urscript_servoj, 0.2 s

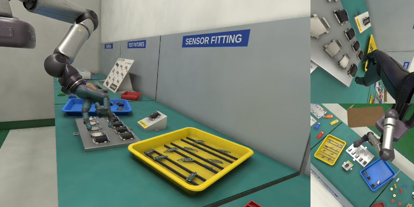R joints -32 97 -35 130 14 -64 20, 339 -178 867, 2 -56 -83, 100 3 0, 34, tips 15 13 125, 15 80 125, 6 44 74, -10 41 65, -22 39 59. Torso joints 864. Base. Camera 208 -797 1096, 46 86 -23, 89 -46 7
servoj([-0.5597, 1.6980, -0.6090, 2.2750, 0.2425, -1.1107, 0.3538])
rq_move(166)
set_thumb([0.015, 0.013, 0.125])
set_index([0.015, 0.080, 0.125])
set_middle([0.006, 0.044, 0.074])
set_ring([-0.010, 0.041, 0.065])
set_little([-0.022, 0.039, 0.059])
set_torso([0.864])
set_base([0.000, 0.000, 0.0000])

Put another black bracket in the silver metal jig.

servoj([-0.4058, 1.6193, -0.6946, 2.3108, -0.0806, -1.2439, 0.4964])
rq_move(164)
set_thumb([0.014, 0.013, 0.125])
set_ring([-0.010, 0.040, 0.066])
set_little([-0.021, 0.039, 0.059])
set_base([0.000, 0.000, -0.0001])
